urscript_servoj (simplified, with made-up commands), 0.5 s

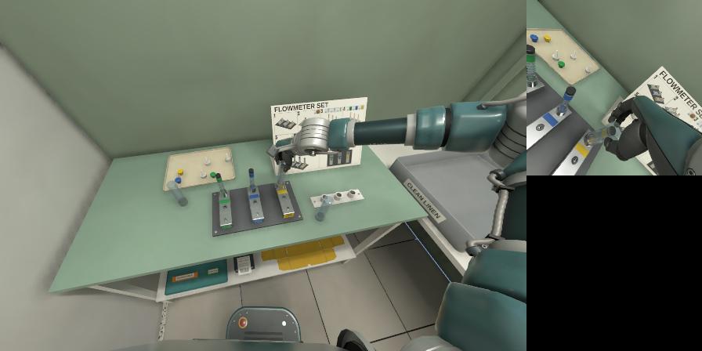R joints 110 40 -124 110 -117 42 -118, 561 -64 1019, 0 0 -100, 92 40 0, 25, tips 15 27 124, 24 68 125, 7 68 125, -10 40 63, -21 39 57. Torso joints 760. Base. Camera 131 -2 1477, 64 1 -77, 2 -100 0
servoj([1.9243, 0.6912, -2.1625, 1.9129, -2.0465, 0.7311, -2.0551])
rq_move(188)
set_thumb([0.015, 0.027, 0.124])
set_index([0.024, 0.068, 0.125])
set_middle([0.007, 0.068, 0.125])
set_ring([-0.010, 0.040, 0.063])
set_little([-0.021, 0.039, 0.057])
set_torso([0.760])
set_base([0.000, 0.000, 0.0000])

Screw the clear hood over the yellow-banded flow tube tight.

servoj([1.8026, 0.4672, -1.9950, 1.8403, -2.0654, 1.4698, -1.1185])
rq_move(228)
set_thumb([0.016, 0.040, 0.121])
set_index([0.023, 0.062, 0.124])
set_middle([0.006, 0.063, 0.124])
set_ring([-0.010, 0.041, 0.057])
set_little([-0.021, 0.040, 0.053])
set_base([0.000, 0.000, 0.0001])
